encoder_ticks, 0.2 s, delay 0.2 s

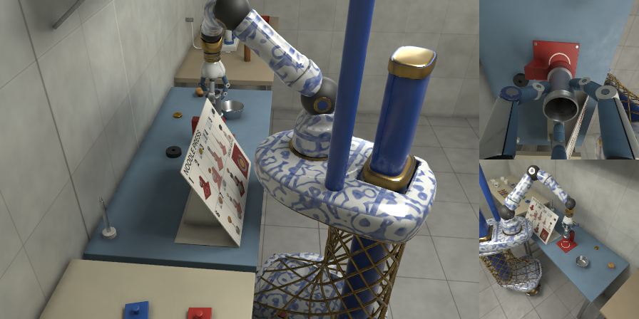R joints -28 44 -59 103 44 59 133, 506 -109 202, 0 0 -100, -100 2 0, 41, tips 0 -24 146, 25 12 147, -29 16 146. Torso joints 570. Base. Camera -319 1059 928, 43 -70 -58, -85 -52 -1
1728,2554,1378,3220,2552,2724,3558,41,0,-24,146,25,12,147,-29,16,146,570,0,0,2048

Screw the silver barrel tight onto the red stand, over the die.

1704,2586,1331,3219,2597,2751,3795,41,0,-26,146,25,12,147,-30,16,146,570,0,0,2048
